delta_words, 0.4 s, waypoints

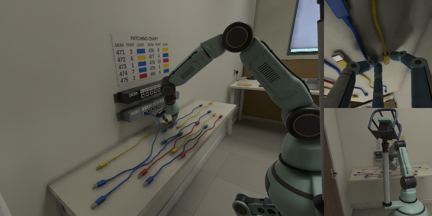R 41 394 885, 8 91 40, -18 -38 91, 19, tips 0 -8 147, 31 18 147, -7 5 147. Base. Camera 413, -2 33 94, 100 6 0

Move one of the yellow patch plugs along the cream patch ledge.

R right 12 down 2 near 16 tipnear 2 cw 16 tipright 3 close 1t500500499i500500500m501500500 B500500500
